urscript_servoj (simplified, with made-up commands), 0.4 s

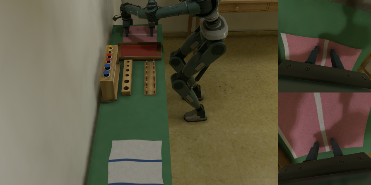R joints 72 26 -101 110 -112 78 -92, 348 -54 13, 0 0 -100, 1 -100 0, 39. L joints 72 -8 -92 44 77 -77 53, 531 -57 13, 1 0 -100, -1 -100 0, 39. Torso joints 348. Base. Camera 339 1803 1195, 5 -72 -69, -100 -3 -4
right: servoj([1.2547, 0.4477, -1.7691, 1.9223, -1.9613, 1.3652, -1.6092])
right: rq_move(166)
left: servoj([1.2623, -0.1375, -1.6123, 0.7687, 1.3420, -1.3460, 0.9333])
left: rq_move(166)
set_torso([0.348])
set_base([0.000, 0.000, 0.0000])

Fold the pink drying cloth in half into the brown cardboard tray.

right: servoj([1.2506, 0.4453, -1.7699, 1.9113, -1.9550, 1.3619, -1.6180])
right: rq_move(175)
left: servoj([1.2581, -0.1364, -1.6136, 0.7672, 1.3401, -1.3417, 0.9315])
left: rq_move(175)
set_base([0.000, 0.000, -0.0001])
